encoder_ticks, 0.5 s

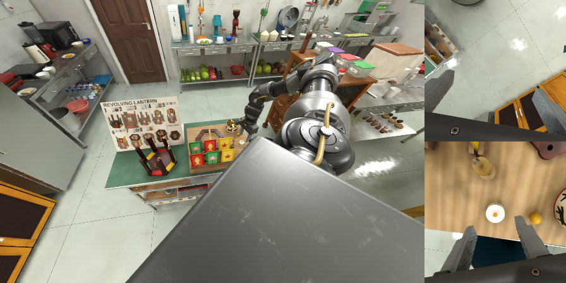R joints 93 83 -135 91 -45 5 -154, 321 -622 76, 3 10 -99, 94 -33 0, 54. L joints -30 141 37 99 -76 41 133, 483 409 498, 0 0 -100, 0 100 0, 110. Torso joints 910. Base. Head -49 51. Camera 99 -58 740, 41 -48 -78, -76 -65 0
3102,2998,517,3080,1531,2105,301,54,1707,3650,2465,3176,1179,2511,3567,110,910,0,0,2048,1485,2629

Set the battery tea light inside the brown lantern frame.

2950,2947,578,3031,1622,2115,317,54,1707,3650,2466,3177,1179,2510,3568,110,910,0,0,2048,1486,2629
